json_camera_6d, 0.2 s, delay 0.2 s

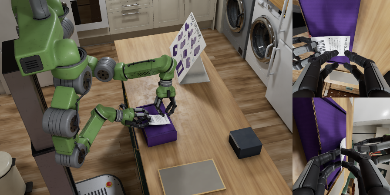R 9 109 1614, 89 13 44, 37 -77 -52, 0, tips 18 -6 142, 18 4 142, -18 5 142, -18 -5 142. L 93 74 1603, -1 91 42, 96 -10 25, 14, tips 19 15 147, 18 -15 146, -18 -15 146, -18 15 146. Base. Camera 2112, -5 -75 -66
{"right": {"position": [0.009, 0.109, 1.614], "rotation": [-0.266, -0.627, 0.733, 0.370, -0.768, -0.523], "gripper": 0.000, "thumb": [0.018, -0.006, 0.142], "index": [0.018, 0.004, 0.142], "middle": [-0.018, 0.005, 0.142], "ring": [-0.018, -0.005, 0.142]}, "left": {"position": [0.093, 0.074, 1.603], "rotation": [-0.269, -0.405, 0.874, 0.963, -0.103, 0.248], "gripper": 0.014, "thumb": [0.019, 0.015, 0.147], "index": [0.018, -0.015, 0.146], "middle": [-0.018, -0.015, 0.146], "ring": [-0.018, 0.015, 0.146]}, "base": [0.000, 0.000, 0.000]}

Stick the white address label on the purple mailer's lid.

{"right": {"position": [0.010, 0.110, 1.615], "rotation": [-0.266, -0.627, 0.732, 0.370, -0.768, -0.523], "gripper": 0.000, "thumb": [0.018, 0.013, 0.130], "index": [0.018, -0.027, 0.120], "middle": [-0.018, -0.026, 0.121], "ring": [-0.018, 0.026, 0.120]}, "left": {"position": [0.090, 0.108, 1.619], "rotation": [-0.269, -0.400, 0.876, 0.963, -0.107, 0.248], "gripper": 0.014, "thumb": [0.019, 0.015, 0.147], "index": [0.018, -0.015, 0.146], "middle": [-0.018, -0.015, 0.146], "ring": [-0.018, 0.015, 0.147]}, "base": [0.000, 0.000, 0.000]}
